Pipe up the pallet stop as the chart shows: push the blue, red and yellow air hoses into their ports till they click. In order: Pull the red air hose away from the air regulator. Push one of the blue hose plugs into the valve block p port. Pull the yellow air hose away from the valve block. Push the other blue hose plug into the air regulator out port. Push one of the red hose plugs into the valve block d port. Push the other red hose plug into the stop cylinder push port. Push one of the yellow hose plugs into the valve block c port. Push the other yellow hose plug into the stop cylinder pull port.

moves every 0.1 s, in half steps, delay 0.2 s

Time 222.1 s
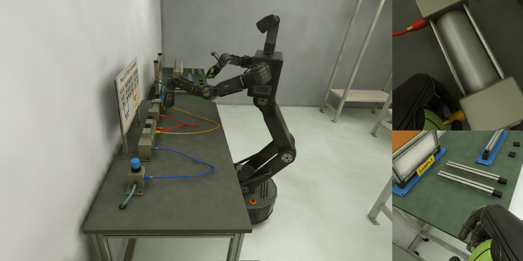C529 R527631692448578465476526594013t517527606i518567608m507543574r490540566l478539560e611606736 L451668627471579554493442582001t516465605i518442607m507455563r490457556l478458551e527622581

L507498492
hold
hold
Lt502484491i504516490
Lt500494497i501506497
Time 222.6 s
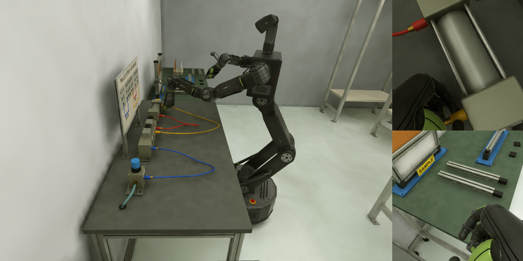C529 R527631692448578465476526594013t517527606i518567608m507543574r490540566l478539560e611605736 L451668627471579554494442582001t517465605i518442608m507455563r490457556l478458551e528623580

L507496492t500501500i500499500
L507496492t500503500i500497500
L507494492t500505499i500496499
L505492491t499515500i498483499m500501505r500501502l500501504
L509486488t497521503i497480501m500501506r500502506l500501503
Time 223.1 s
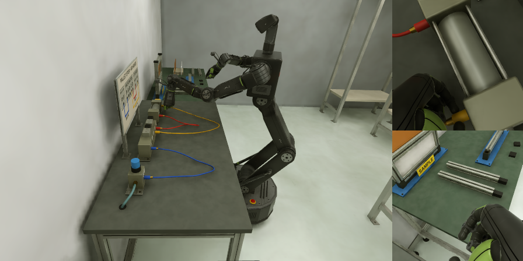C529 R527631692448578465476526594013t517527606i518567608m507543574r490540566l478539560e611605736 L452667626472579554494443582007t517469606i518439608m507455563r490457556l478458551e528624580

L513480485t498514502i497485501m500500506r500501504l501502506
L528468478t499506501i499494501m500500506l500501503
L545456470500504503500m500500505r500502503e510532457
L560452463500512510500m500501504r500502504l500500502e511538426
L574454458501522517500e513538399
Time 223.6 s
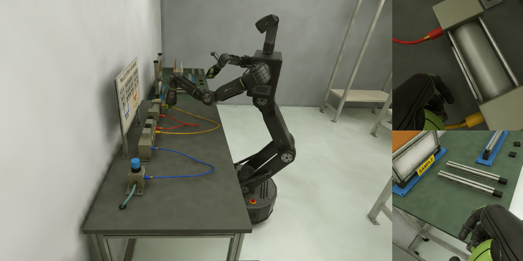C529 R527631692448578465476526594013t517527606i518567608m507543574r490540566l478539560e611605736 L458660621471579554495443582033t515486608i516421609m507456572r490459561l478460556e530629573

L582460449502528522500e525540389
L586464438506532524500m500500501r500499501l501500502e541540387
L587468432508534524500r500499501e553536385
L587470432508532524500e558528386
L577476440508528519500r500500501
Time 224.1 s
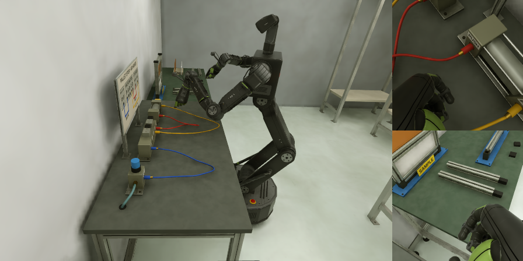C529 R527631692448578465476526594013t517527606i518567608m507543574r490540566l478539559e611605736 L479649607470571564527442577033t515486608i516421609m507457574r490460565l479461559e539640544

L565482450508522514500
L547490463506514508500
L532496475
L516498488
hold
